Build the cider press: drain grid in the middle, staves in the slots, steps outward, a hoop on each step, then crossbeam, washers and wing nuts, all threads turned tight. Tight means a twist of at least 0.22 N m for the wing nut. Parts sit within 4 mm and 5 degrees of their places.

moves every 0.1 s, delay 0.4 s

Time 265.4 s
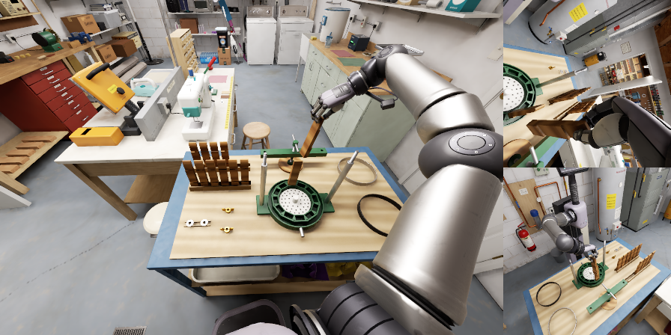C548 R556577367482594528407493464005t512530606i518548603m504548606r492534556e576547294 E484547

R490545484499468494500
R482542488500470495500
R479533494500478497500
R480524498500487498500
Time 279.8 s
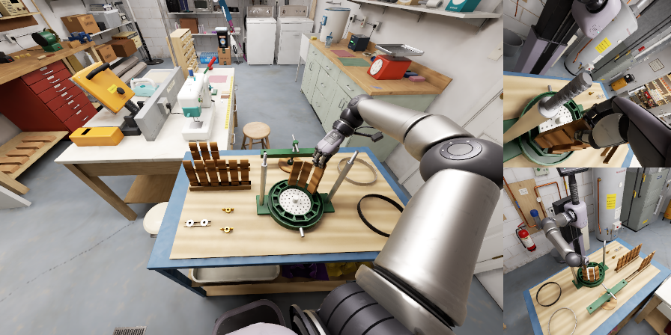C548 R559607350501600502415502447005t511531605i518549603m503549607r492534556e578549293 E484547

R499512498
R499514498
R499514499
R499510499
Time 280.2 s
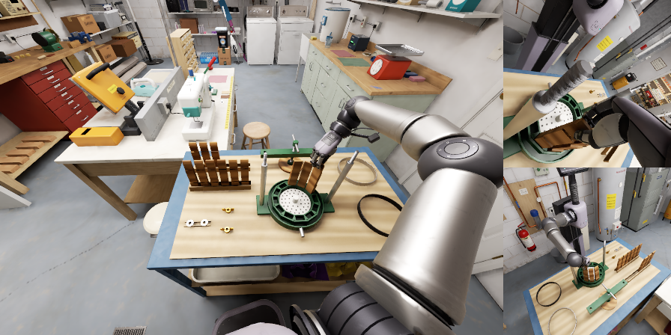C548 R559609351502600502415503447005t511531605i518549603m503549607r492534556e578549293 E484547

hold
hold
hold
hold
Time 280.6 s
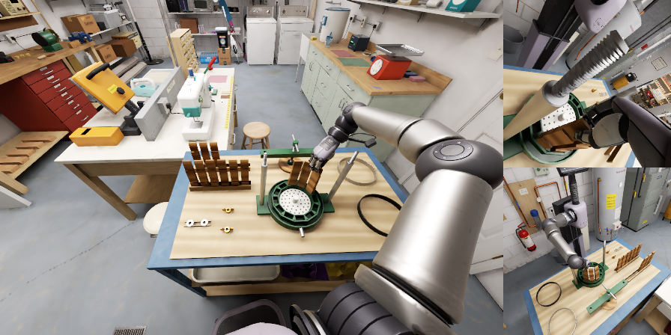C548 R559614351502600502415503447005t511531605i518549603m503549607r492534556e579551294 E484547

Rt499494500i500503500m500504500
Rt499492501i499503500
Rt499488501i499503500
R499500499t499487501i499503500m500504500
Rt499490500i500504500m500504499
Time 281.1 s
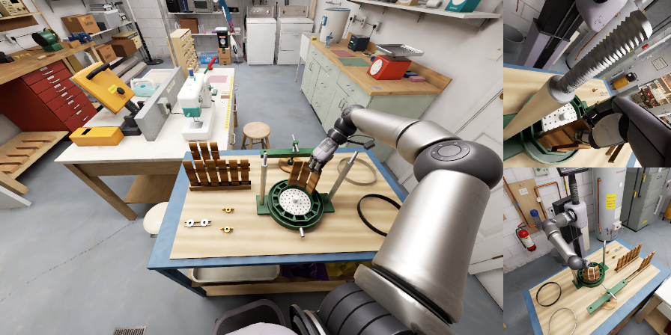C548 R559615351501600503415503447006t511530605i518549603m503550606r492534556e579551294 E484547

Rt499492499i501506501
Rt499492499i501503501
Rt498492499i500500501
Rt499493499i500499501
